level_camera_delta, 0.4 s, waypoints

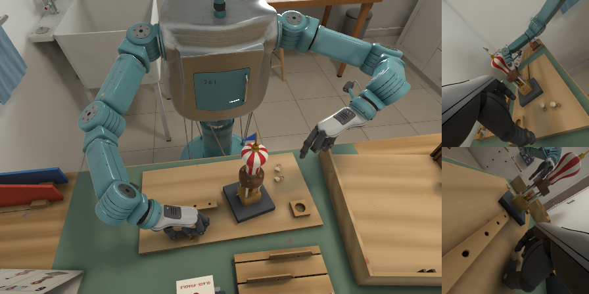R -83 656 265, 16 98 -15, 98 -14 17, 13, tips 17 27 107, 18 67 108, 6 44 74. L 245 535 443, -22 97 -12, 85 26 47, 50, tips 15 -2 125, 15 -91 126, 6 -44 74. Base. Camera 668, -1 76 65, 100 1 0

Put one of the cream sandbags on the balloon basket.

R500504500500500500498t501502499i500497500m500500500 L500500500500500500499t500500500i500500500m500500500 B500500500
